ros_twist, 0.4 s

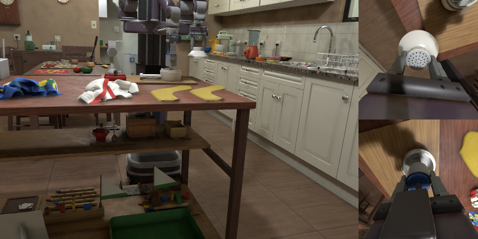R 557 15 993, -1 0 -100, 100 0 -1, 59. L 443 192 1042, 0 0 -100, -51 -86 0, 57. Base. Camera 2162 -284 1091, -94 21 -26, 21 98 4

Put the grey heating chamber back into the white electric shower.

right_twist: {linear: {x: 0.000, y: 0.000, z: -0.074}, angular: {x: 0.02, y: 0.00, z: 0.00}}
right_gripper: {position: 0.049}
left_twist: {linear: {x: 0.000, y: 0.000, z: 0.000}, angular: {x: 0.00, y: 0.00, z: 0.00}}
left_gripper: {position: 0.047}
cmd_vel: {linear: {x: 0.000, y: 0.000}, angular: {z: 0.000}}
